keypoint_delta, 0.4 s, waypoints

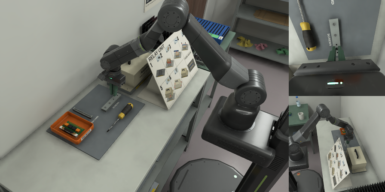R -112 873 965, -3 100 -6, -86 1 51, 8. Base. Camera 934, 4 68 74, 100 -5 0

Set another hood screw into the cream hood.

R538393614494500504507500496 B500500500
